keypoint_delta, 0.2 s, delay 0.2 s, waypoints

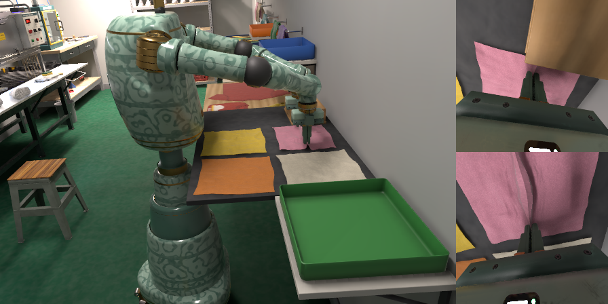R 262 555 1266, 0 100 0, 100 0 1, 2. L 266 555 1450, 1 100 0, 100 -1 1, 2. Base. Camera 583, -3 42 91, 100 7 0

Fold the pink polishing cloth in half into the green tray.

R501454500503500499494501500 L500455501494499499503499499 B500500500
